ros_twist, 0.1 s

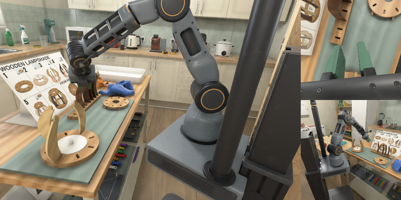R 534 173 206, 50 -40 -77, -62 -78 1, 26. Base. Camera -100 600 466, 51 -76 -41, -81 -58 6

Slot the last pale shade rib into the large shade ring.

twist: {linear: {x: 0.128, y: -0.159, z: 0.011}, angular: {x: -0.10, y: -0.19, z: 0.66}}
gripper: {position: 0.026}
cmd_vel: {linear: {x: 0.000, y: 0.000}, angular: {z: 0.00}}
